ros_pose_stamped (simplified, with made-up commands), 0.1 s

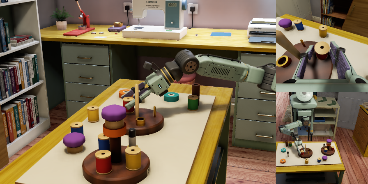R 846 -120 77, 79 28 -54, 33 -94 0, 50. Base. Camera 562 1062 537, 20 -92 -33, -98 -20 -2
pose: {position: {x: 0.8463, y: -0.1198, z: 0.0766}, orientation: {x: -0.866, y: -0.148, z: -0.471, w: 0.078}}
gripper: {position: 0.0496}
base: {forward: 0.0000, left: 0.0000, turn_left: 0.000}

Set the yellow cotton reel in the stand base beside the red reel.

pose: {position: {x: 0.8340, y: -0.1241, z: 0.0868}, orientation: {x: -0.866, y: -0.148, z: -0.471, w: 0.078}}
